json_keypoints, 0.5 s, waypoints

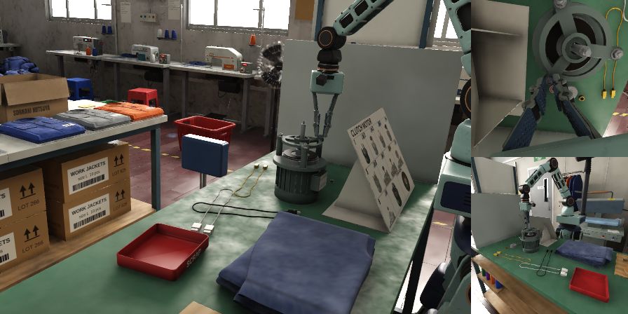R 471 -173 213, 0 0 -100, 92 38 0, 14. Base. Camera 64 1067 520, 48 -82 -31, -86 -51 5
{"arm": {"points": [471.5, -172.6, 333.0, 455.9, -179.3, 213.0, 487.0, -166.5, 213.0]}, "base": [0.0, 0.0, 0.000]}

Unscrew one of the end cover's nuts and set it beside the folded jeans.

{"arm": {"points": [471.5, -174.6, 334.7, 449.7, -164.4, 214.7, 493.2, -185.0, 214.7]}, "base": [0.0, 0.2, 0.000]}
